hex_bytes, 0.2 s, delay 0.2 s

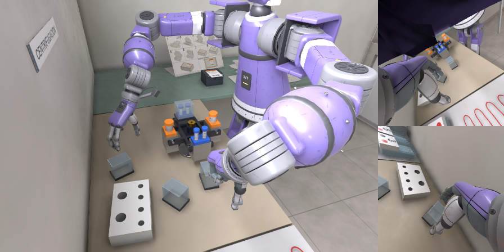R -219 513 666, 3 100 0, -60 1 -80, 82, tips 15 -2 125, 24 95 126, 6 95 126, -10 40 66. L 85 406 348, 0 100 -1, 24 -1 -97, 61, tips 15 -9 124, 24 -84 125, 6 -84 126, -10 -40 66. Base. Camera 657, 0 56 83, 100 0 0

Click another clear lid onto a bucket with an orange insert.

7D28A78CE7ED7E190825F8008008008008008008008008008008008008008008008008008005D5800800800800800800800800800800800800800800800
